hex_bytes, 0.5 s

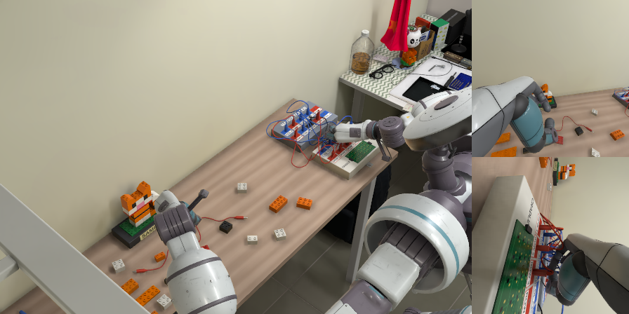R 355 1491 1739, -21 53 82, -98 -13 -17, 0, tips 23 49 132, 29 69 134, 9 54 80. L -149 1283 1149, 38 82 43, 74 1 -67, 6, tips 24 -39 133, 26 -77 135, 9 -54 93. Camera 1560, -1 68 73, 100 1 0

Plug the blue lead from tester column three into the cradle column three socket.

762823792800800800FFF7EA71385E7E68CA8538007F7869800800800800800800F2A800800800800800800800800800
